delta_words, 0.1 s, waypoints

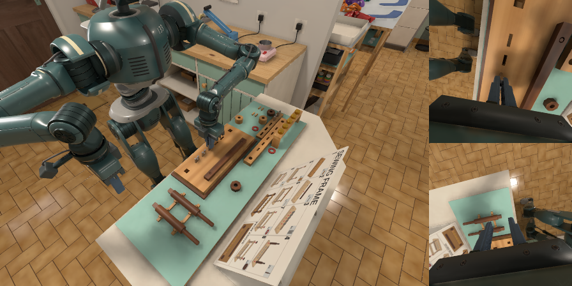R -265 470 292, 0 100 0, -78 0 63, 34. L -29 637 577, 1 100 0, 78 -1 -63, 5. Base. Camera 712, -1 74 68, 100 2 0

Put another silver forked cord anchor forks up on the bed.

R right 1 down 1 tipaway 0 L down 11 ccw 1 tipleft 1 close 5 B500500500
